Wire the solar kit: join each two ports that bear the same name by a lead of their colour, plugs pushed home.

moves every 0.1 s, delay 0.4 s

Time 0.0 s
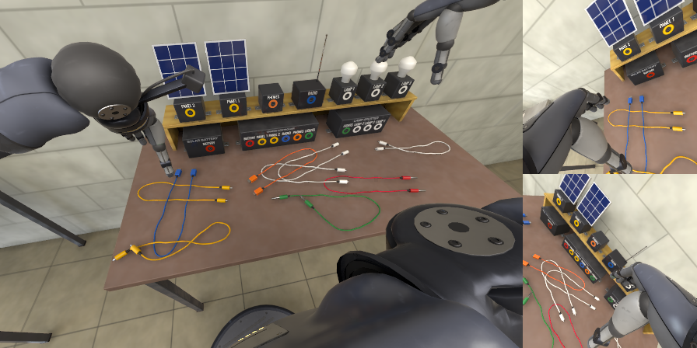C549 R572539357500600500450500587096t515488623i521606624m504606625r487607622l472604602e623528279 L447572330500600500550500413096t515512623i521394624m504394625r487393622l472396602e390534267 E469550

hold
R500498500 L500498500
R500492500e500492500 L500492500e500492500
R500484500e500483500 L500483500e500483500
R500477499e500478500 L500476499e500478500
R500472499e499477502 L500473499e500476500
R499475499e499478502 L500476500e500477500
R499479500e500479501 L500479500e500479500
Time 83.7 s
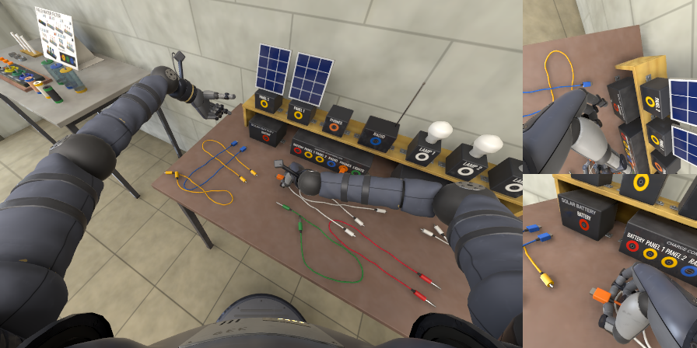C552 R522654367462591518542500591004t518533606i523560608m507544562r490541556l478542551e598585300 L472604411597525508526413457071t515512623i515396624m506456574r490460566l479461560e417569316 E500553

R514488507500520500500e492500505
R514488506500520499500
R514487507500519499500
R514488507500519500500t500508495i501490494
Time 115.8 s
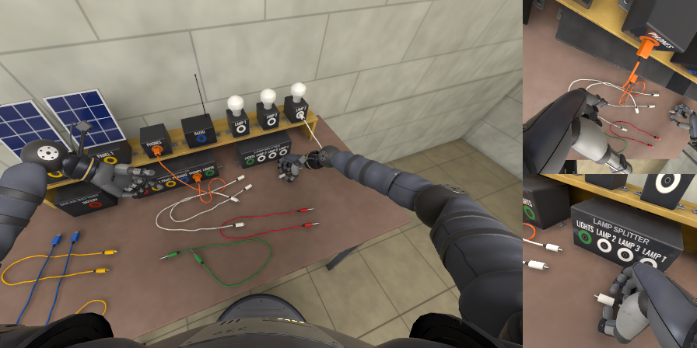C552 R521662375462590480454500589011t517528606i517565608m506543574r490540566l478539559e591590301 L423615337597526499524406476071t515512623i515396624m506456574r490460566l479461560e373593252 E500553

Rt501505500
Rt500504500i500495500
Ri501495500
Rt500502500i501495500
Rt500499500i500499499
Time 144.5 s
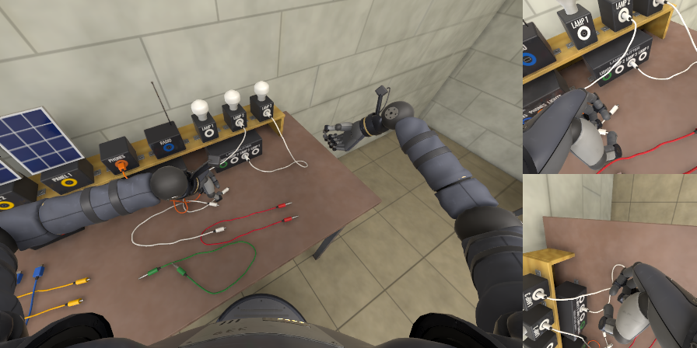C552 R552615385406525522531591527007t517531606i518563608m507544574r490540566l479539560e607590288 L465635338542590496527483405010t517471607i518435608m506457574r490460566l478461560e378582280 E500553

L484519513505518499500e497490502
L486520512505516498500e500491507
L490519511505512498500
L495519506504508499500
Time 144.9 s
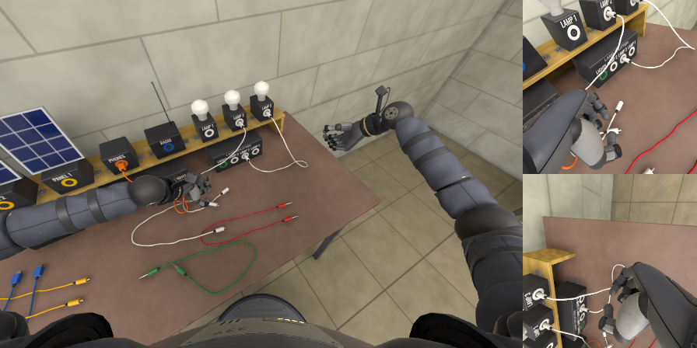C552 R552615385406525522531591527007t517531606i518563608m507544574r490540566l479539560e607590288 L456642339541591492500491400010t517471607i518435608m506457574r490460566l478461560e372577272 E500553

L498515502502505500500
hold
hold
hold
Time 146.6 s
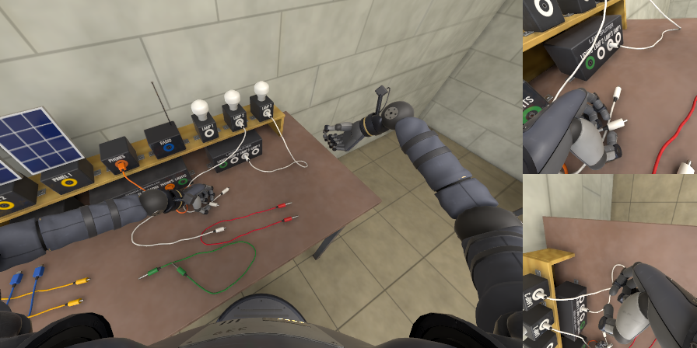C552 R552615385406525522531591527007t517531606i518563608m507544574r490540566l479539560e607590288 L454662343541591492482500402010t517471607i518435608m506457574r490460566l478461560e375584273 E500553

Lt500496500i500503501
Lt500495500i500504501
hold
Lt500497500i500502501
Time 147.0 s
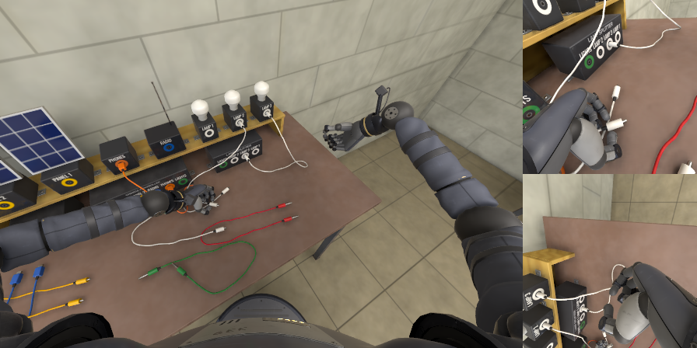C552 R552615385406525522531591527007t517531606i518563608m507544574r490540566l479539560e607590288 L454663343542591493482500402010t517471607i518435607m506457574r490460566l478461560e376585273 E500553

Lt501498498i501504499m500500499r500500499l501500499
Lt501490494i502511495m500500497r500500497l501500498
Lt502483489i504518489m500500497l501500497
Lt502481489i504518489m500500497r500500497
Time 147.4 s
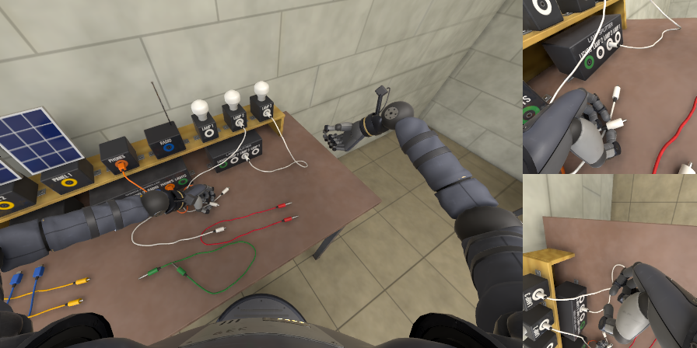C552 R552615385406525522531591527007t517531606i518562608m507544574r490540566l479539560e607590288 L454663343542591493482500402005t518467607i518438607m506457574r490460566l478461560e376585273 E500553

Lm500500497r500500497l501500497
Lm500500497r500500497
Li504518490m500500497r500500497l500499498
Lm500500497r500499497l500500498
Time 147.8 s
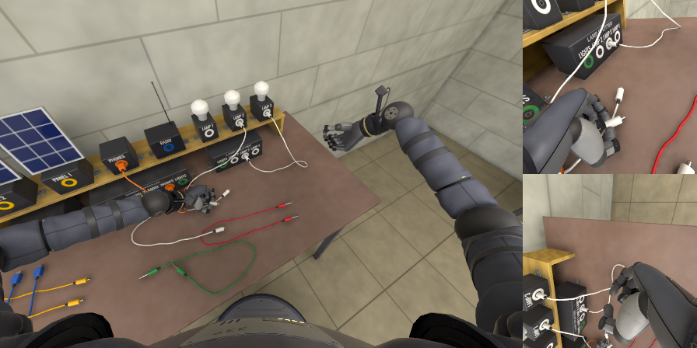C552 R552615385406525522531591527007t517531606i518563608m507544574r490540566l479539560e607590288 L454663343542591492482500402000t518464604i519442606m506457572r490460564l479461558e376585273 E500553

hold
L500499500t502482489i504519489m500500497r500499498l500499498
L500491500499498500500
L501480499498496500500
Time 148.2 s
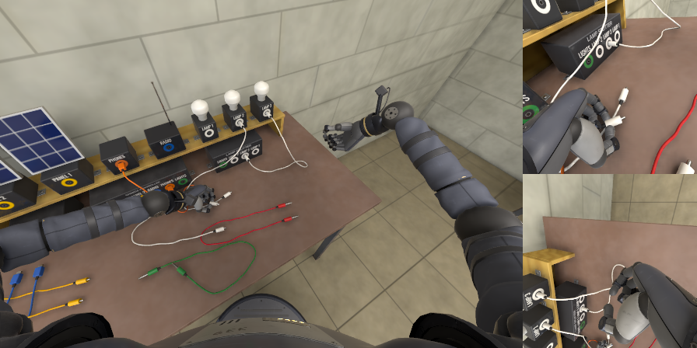C552 R552615385406525522531591527007t517531606i518563608m507544574r490540566l479539560e607590288 L454663343542591492481500402000t518462604i518441606m506456567r490460560l479460554e376585273 E500553

L503473496497491500500i504520488m500499498r500499499l500499499
L505471494495485500500
L506473492494482500500
L507475492494481500500i504520487m500499500r499499499e501501501
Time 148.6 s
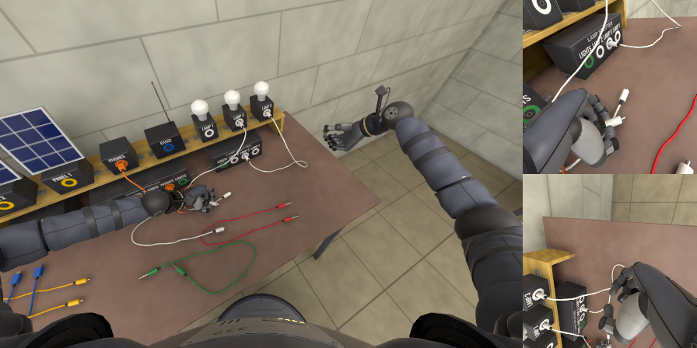C552 R552615384406525522531591527007t517531606i518562608m507544574r490540566l479539560e607590288 L454660342542591492483499401000t518462605i518441607m506456564r490459557l479459552e375584273 E500553

L508478493493481500500
L510480494493482499500
L511482496494482498500
L511483498494482498500
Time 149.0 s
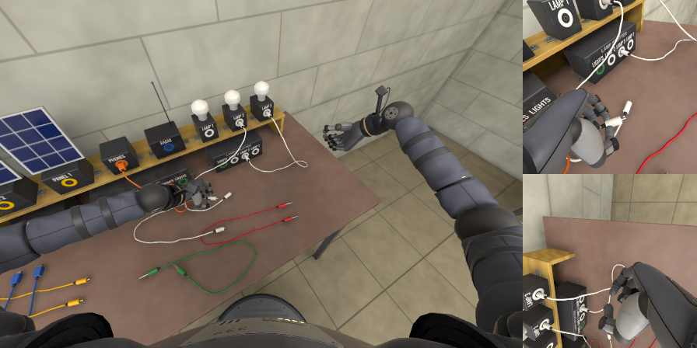C552 R552615385406525522531591527007t517531606i518563608m507544574r490540566l479539560e607590288 L456649340543590495506492401000t518462605i519441608m506455562r490458557l478459551e374584271 E500553

L512484500494482498500
L514485502494482497500
L516487505494481497500
L517488506494481497500
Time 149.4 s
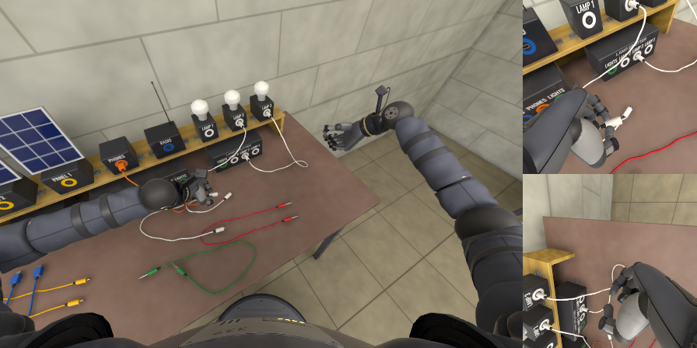C552 R552615385406525522531591527007t517531606i518563608m507544574r490540566l479539560e607590288 L460640338546589499532482407000t518462605i518441608m506455563r490457556l478459551e377587274 E500553

L517489508495482496500e524510522
L516490510495482496500
L514491511495482496500
L511491513496482495500
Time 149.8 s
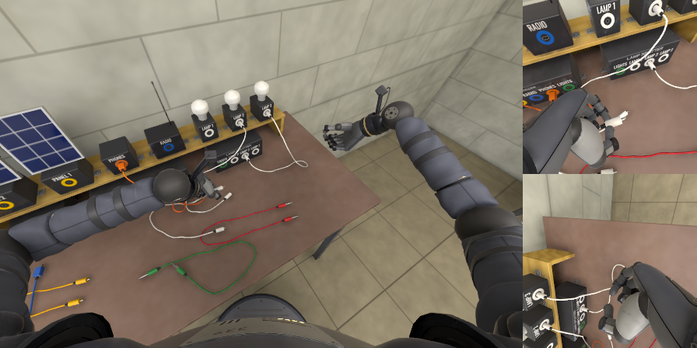C552 R552615385406525522531591527007t517531606i518563608m507544574r490540566l479539560e607590288 L467634339549587504556472422000t518462605i518441608m506455563r490457556l478459551e386593282 E500553

L508493513497481495500
L505493514497481495500
L502495516497482495500
L499496518497482494500
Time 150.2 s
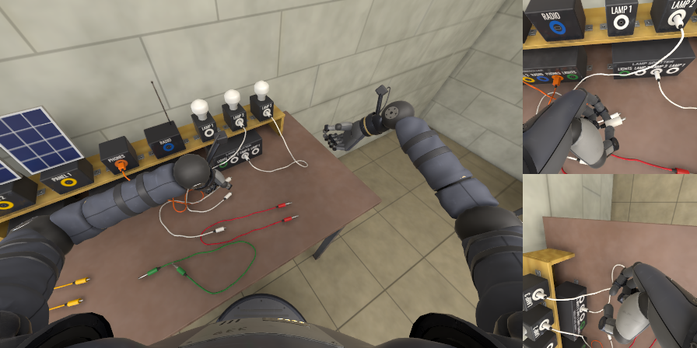C552 R552615385406525522531591527007t517531606i518563608m507544574r490540566l479539560e607590288 L473629343552585511571464439000t518462605i518441608m506455563r490457556l478459551e394596288 E500553

L495497519498481494500e510501505
L492497519499481494500e508500504
L491497520499482494500e507501504
L491499520499482494500e507503503
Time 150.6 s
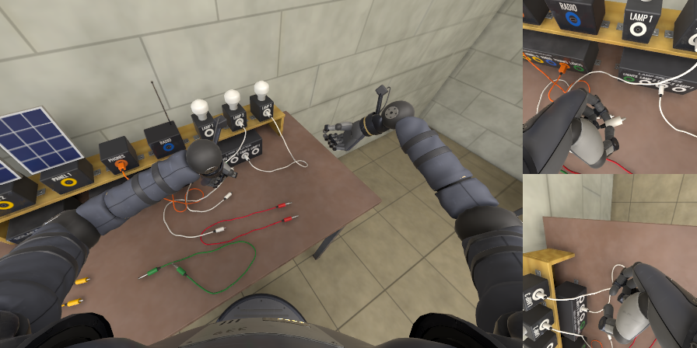C552 R552615385406525522531591527007t517531606i518562608m507544574r490540566l479539560e607590288 L475626351554581523582455465000t518462605i518441608m506455563r490457556l478459551e404599293 E500553

L490498520500481493500
L490498520501481493500
L490498520501482494500
L490499521501482494500
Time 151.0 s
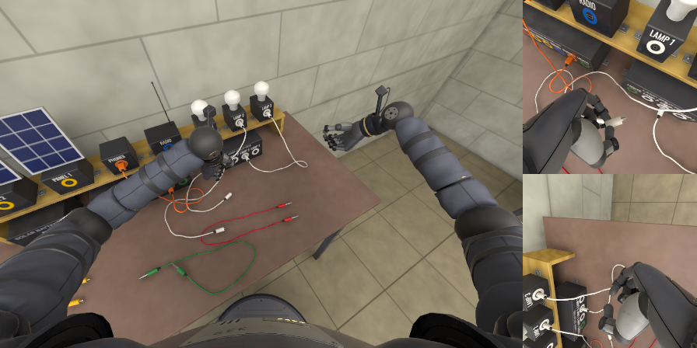C552 R552615385406525522531591527007t517531606i518562608m507544574r490540566l479539560e607590288 L472625360553577536584446490000t518462605i518441608m506455563r490457556l478459551e408600295 E500553

L490498522502481494500
L489498522502481494500
L489498521502483495500e507497506
L489499521502485495500
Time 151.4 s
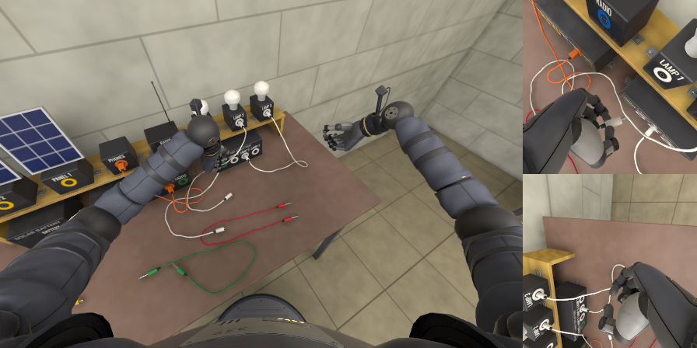C552 R552615385406525522531591527007t517531606i518563608m507544574r490540566l479539560e607590288 L467624369549571551578438512000t518462605i518441608m506455563r490457556l478459551e412601296 E500553

L489499519502489496500
L491500516501493498500e508500504
L495500509e506501502
L498499503501499500500
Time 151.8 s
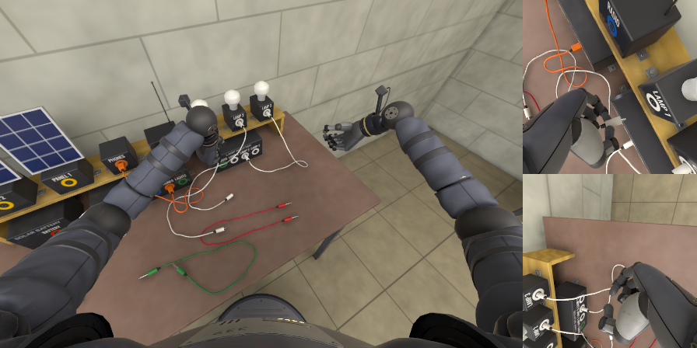C552 R552615385406525522531591527007t517531606i518563608m507544574r490540566l479539560e607590288 L462624380539566564567432530000t518462605i518441607m506455563r490457556l478459551e415600299 E500553

L500499500
hold
hold
L500500502499499500500
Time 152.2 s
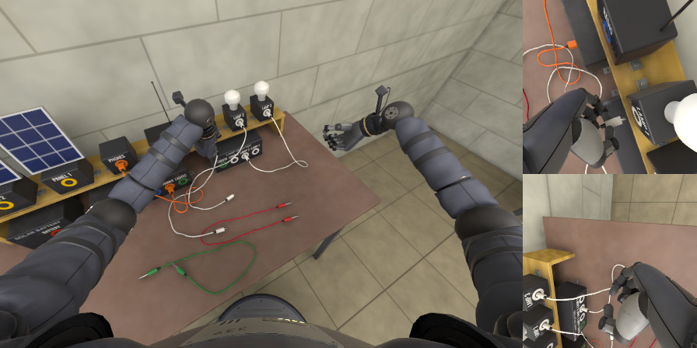C552 R552615384406525522531591527007t517531606i518563608m507544574r490540566l479539560e607590288 L459624385535564568562429535000t518462605i518441607m506455563r490457556l478459551e417600300 E500553

L500499505498499499500
L500498506498499499500
L499499506499499499500
L497500505
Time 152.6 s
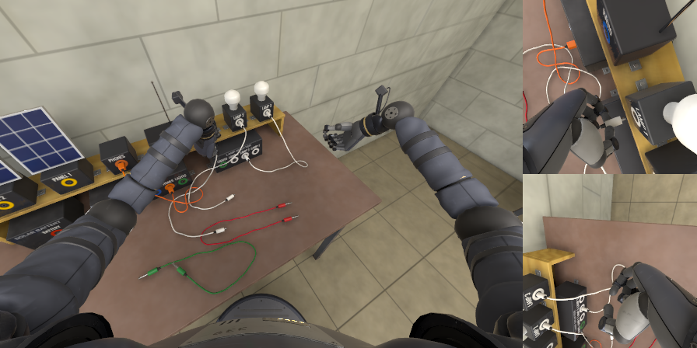C552 R552615385406525522531591527007t517531606i518563608m507544574r490540566l479539560e607590288 L459624386535564569561429535000t518462605i518441608m506455563r490457556l478459551e418600300 E500553

L496500505
L496499507
L496498508
L497498508
